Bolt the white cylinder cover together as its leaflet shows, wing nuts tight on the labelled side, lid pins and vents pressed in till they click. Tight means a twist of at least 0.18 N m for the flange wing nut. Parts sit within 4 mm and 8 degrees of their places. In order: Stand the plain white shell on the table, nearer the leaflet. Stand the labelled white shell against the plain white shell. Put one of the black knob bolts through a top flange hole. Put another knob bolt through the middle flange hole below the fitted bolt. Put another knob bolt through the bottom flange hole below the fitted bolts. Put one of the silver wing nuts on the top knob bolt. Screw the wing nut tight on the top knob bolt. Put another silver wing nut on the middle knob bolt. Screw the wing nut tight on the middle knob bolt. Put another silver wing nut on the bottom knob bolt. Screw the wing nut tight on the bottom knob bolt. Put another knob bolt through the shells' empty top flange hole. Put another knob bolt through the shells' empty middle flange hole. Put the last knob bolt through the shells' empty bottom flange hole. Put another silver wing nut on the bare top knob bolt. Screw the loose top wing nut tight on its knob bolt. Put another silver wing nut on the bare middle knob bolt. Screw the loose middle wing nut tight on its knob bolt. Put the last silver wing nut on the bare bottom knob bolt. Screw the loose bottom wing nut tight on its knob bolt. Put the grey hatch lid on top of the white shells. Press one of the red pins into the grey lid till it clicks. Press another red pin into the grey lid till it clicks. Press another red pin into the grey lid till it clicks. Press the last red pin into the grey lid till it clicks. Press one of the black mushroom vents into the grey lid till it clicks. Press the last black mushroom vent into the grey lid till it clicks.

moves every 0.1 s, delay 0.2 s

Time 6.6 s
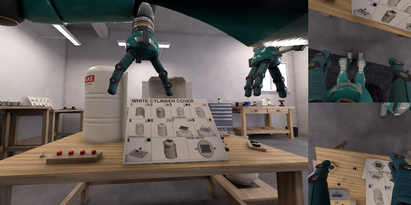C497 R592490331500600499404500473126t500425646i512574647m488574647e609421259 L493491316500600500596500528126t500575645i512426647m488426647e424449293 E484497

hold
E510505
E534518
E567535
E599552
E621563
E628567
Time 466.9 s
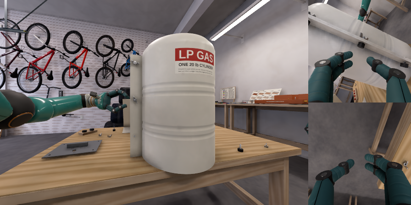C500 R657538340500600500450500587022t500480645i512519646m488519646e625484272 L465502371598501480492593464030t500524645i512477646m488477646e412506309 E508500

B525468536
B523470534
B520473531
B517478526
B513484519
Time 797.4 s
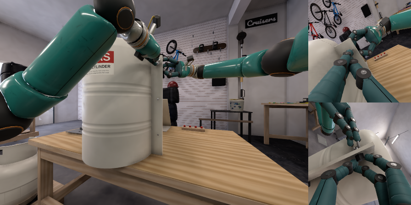C500 R507461369404498471490408538000t500488645i512518646m488492640e587473316 L505463350538505592582545464000t500478643i512476658m488480657e426509296 E491500

L499492500487500456500e540528484
L501495504492500473500e526515490
L503499507499500494500
L504503508507499520500
L504507507513499542500e464472517
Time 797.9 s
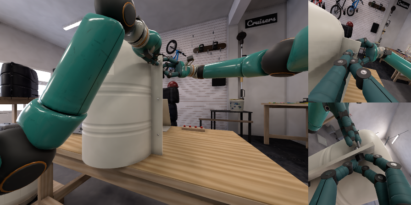C500 R507461369404498471490408538000t500488645i512518646m488492640e587473316 L506459351538498592589475462000t500478643i512476658m488480657e445524289 E491500

L501509505516500551500e456464518
L499509503516500552500e458461515
L496508503516500551500e463458512
L494507504516500552500e466456509
L493505504516500552500i500511499e471454506
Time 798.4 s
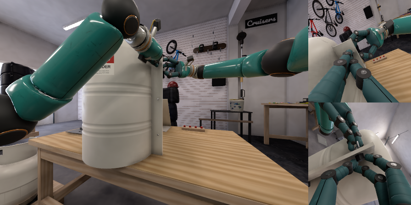C500 R507461369404498471490408538000t500488645i512518646m488492640e587473316 L506464354537505593577555467000t500478643i512475658m488482657e429510296 E491500

L492504505516500552500i500511499e476453504
L491502505516500552500i500512499m500508499e478453501
L491500505515499549500i500511499m500509499e484456500
L494499504509499531500i500515498
L497499503503500512500i500518498m500507499
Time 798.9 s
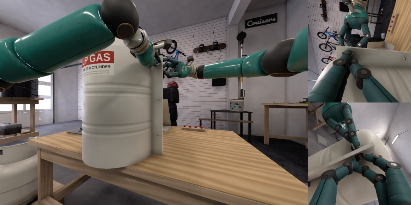C500 R507461369404498471490408538000t500488645i512518646m488492640e587474316 L501466356530509595494600493000t500478643i512472658m488485656e414487299 E491500

Li500521497m500509498
Li500523496m500510498
L499500502500499503500i500525496m500511498
L496500503505499517500i500527495m500511498
L492499503511499533500i500530493m500512497
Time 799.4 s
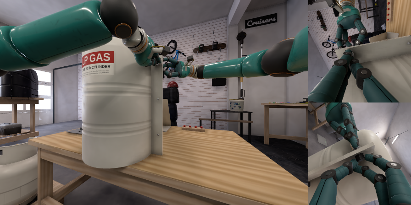C500 R507461369404498471490408538000t500488645i512518646m488492640e587473316 L500465356528509595475597499000t500479644i512473658m488486656e411479298 E491500

L491498503513499540500i500531492m500511497e492467495
L492497503512498538500i500533492m500512497e494466495
L494498503507498524500i500535491m500512497e497479497
L496500502i500539490e498493499
Li500541489m500512497
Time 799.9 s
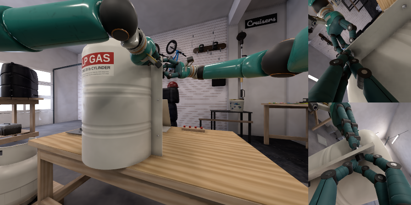C500 R507462369404498471490408538000t500488645i512518646m488492640e587474316 L498464357524505597427567515000t500479644i512471658m488489655e409468297 E491500

Li500544487
L497501501i500546486m500512497
L496502497i500547485m500513497
L495502493i500549484
L494503491i500550483
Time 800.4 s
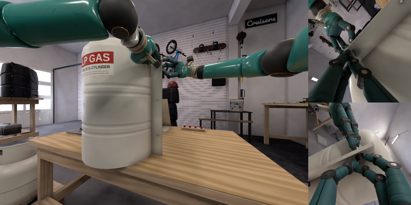C500 R507461369404498470490408538000t500488645i512518646m488492640e587473316 L498463356524505597425564515000t500479644i512472658m488490655e409465297 E491500

L494503490499499501500i500552482
Rt500523485i500490498m500489494 L496503494i500552481
Ri500494500 Li500553480m500510498
Rt500499503i500510509m500510506 L498504499i500554479
Rt500499503i500508507 Lt500485490i500555478
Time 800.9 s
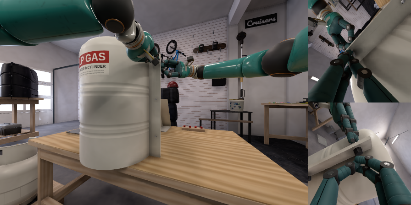C500 R507461369404498470490408538000t500495643i512498639m488494641e587474316 L496463353523505597425565514000t500480644i512476657m488492655e407465296 E491500

Ri500506506 Li500513498m500498500
Rt500507496i500500501m500502501 Li500514498
Rt500516491i500490495m500495497 Li500518497
Rt500523486i500484491m500489494 Li500522497
Rt500528481i500480488m500484491 Li500524497
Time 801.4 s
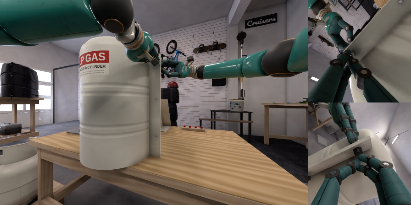C500 R507461369404498471490408538000t500495645i512504646m488497643e588474316 L495463353523505597425564514000t500478643i512472658m488489655e407465296 E491500

Rt500526482 Lt500487491i500527496m500500501
Rt500523484i500483490m500486492
Rt500520486i500485491m500488493 Li500529495m500503500
Rt500521486i500484491 Li500531494m500501500
Rt500522485m500487493 Li500533493m500500499
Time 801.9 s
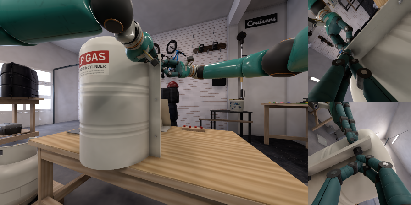C500 R507461369404498471490408538000t500499643i512501644m488496642e588474316 L495464353522505597425564514000t500478643i512472658m488488656e407465296 E491500

Rt500521485 Li500536492m500501500
Rt500521486m500488493 Li500538491m500503499
Li500540490
Li500542489
Ri500485492 Li500544487m500503500
Li500545486m500504499
Li500547485m500503500
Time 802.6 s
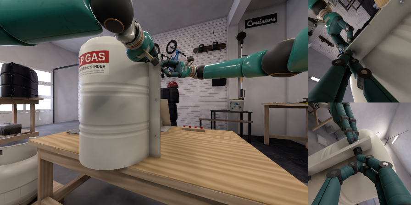C500 R507461369404498471490408538000t500499643i512502644m488496642e587474316 L496463353523505597425564514000t500479643i512474658m488491655e407465296 E491500

Rt500520487 Li500548484m500502500
Li500550482m500502500
Li500552481m500501500
Rm500489494 Li500553480
Li500554479
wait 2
Ri500485492 Lm500500501
Lm500499501
hold
Lm500498500
Lm500501500
Lm500499500
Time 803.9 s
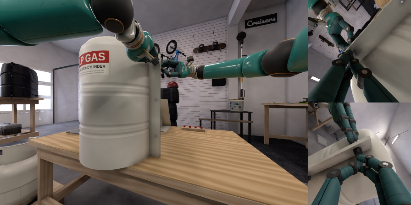C500 R507461369404498471490408538000t500499643i512502644m488496642e587474316 L496463353523505597425565514000t500480644i512476658m488492656e407465296 E491500

Li500554479
L500505501496500490500m500498500
L503508501489500470500
L506509500484500456500m500498501e505535505
L508508500483500452500i500549480m500501500e510539505
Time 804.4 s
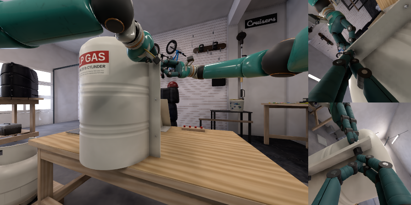C500 R507461369404498471490408538000t500499643i512502644m488496642e587474316 L496463352524505597434574512000t500479644i512479657m488492655e407467296 E491500

L508507499483500451500i500527493m500501500e512542503
L508505498483501450500i500512497m500503500e514545501
L509501498484501450500i500507499e518545499
L509497498484500449500i500506499m500503499e523545498
L507495500488500462500i500509498m500502499
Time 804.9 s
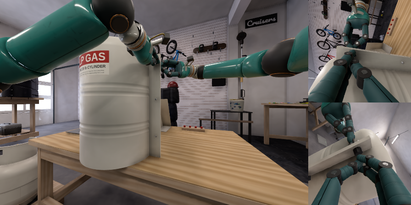C500 R507461369404498471490408538000t500499643i512502644m488496642e588473316 L501466351532509594520597484000t500479644i512482657m488486657e413487298 E491500

L506498505495500482500i500511498
L503500509502500505500m500505499
L500502511509500526500m500502500
L496502510513500538500m500502500e482465504
L494502508513500541500m500504499e481461502
